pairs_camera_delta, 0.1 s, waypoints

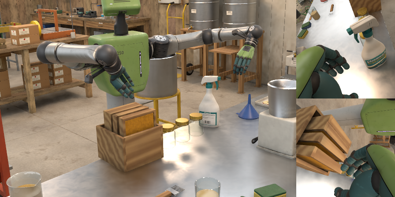R -75 -14 1571, 60 72 34, -36 -14 92, 33, tips 15 23 124, 21 71 126, 4 71 126, -12 72 122, -28 74 109. L 464 -146 2112, -17 91 38, 46 -27 85, 48, tips 15 -15 124, 21 -79 126, 4 -78 125, -12 -79 122, -27 -81 110. Camera 1626, -4 -95 -30

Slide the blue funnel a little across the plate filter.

R: position x=+0 y=+0 z=+0 rotation rx=+0.0 ry=-0.4 rz=+0.4 grip=+1 thumb thumb_x=+0 thumb_y=-1 thumb_z=+0 index index_x=-1 index_y=+0 index_z=+0 middle middle_x=+0 middle_y=+0 middle_z=+0 ring ring_x=+0 ring_y=+0 ring_z=+0 little little_x=+0 little_y=+0 little_z=+0 | L: position x=+63 y=+42 z=+53 rotation rx=-1.5 ry=+1.0 rz=-3.2 grip=+1 thumb thumb_x=+0 thumb_y=+0 thumb_z=+0 index index_x=+0 index_y=+0 index_z=+0 middle middle_x=+0 middle_y=-1 middle_z=+0 ring ring_x=+0 ring_y=+0 ring_z=+0 little little_x=+0 little_y=+0 little_z=+0
